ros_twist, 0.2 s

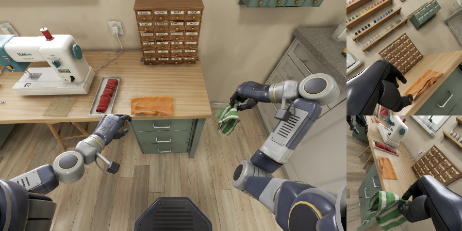R 461 -232 451, 14 16 -98, 63 75 21, 0, tips 15 39 123, 17 54 124, 7 45 62, -10 43 56, -22 42 51. L 415 179 390, 54 -22 -81, -75 31 -59, 16, tips 15 -25 124, 15 -68 125, 7 -43 74, -10 -40 66, -21 -39 60. Base. Head 0 55. Camera 104 1 904, 57 0 -82, 0 -100 0

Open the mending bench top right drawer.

right_twist: {linear: {x: 0.000, y: 0.000, z: 0.000}, angular: {x: 0.00, y: 0.00, z: 0.00}}
right_gripper: {position: 0.000}
right_thumb: {thumb_x: 0.000, thumb_y: 0.000, thumb_z: 0.000}
right_index: {index_x: 0.000, index_y: 0.000, index_z: 0.000}
right_middle: {middle_x: 0.000, middle_y: 0.000, middle_z: 0.000}
right_ring: {ring_x: 0.000, ring_y: 0.000, ring_z: 0.000}
right_little: {little_x: 0.000, little_y: 0.000, little_z: 0.000}
left_twist: {linear: {x: 0.000, y: 0.000, z: 0.000}, angular: {x: 0.00, y: 0.00, z: 0.00}}
left_gripper: {position: 0.016}
left_thumb: {thumb_x: 0.000, thumb_y: 0.000, thumb_z: 0.000}
left_index: {index_x: 0.000, index_y: 0.000, index_z: 0.000}
left_middle: {middle_x: 0.000, middle_y: 0.000, middle_z: 0.000}
left_ring: {ring_x: 0.000, ring_y: 0.000, ring_z: 0.000}
left_little: {little_x: 0.000, little_y: 0.000, little_z: 0.000}
cmd_vel: {linear: {x: -0.001, y: -0.001}, angular: {z: 0.00}}
head: {pan: 0.00, tilt: 0.00}
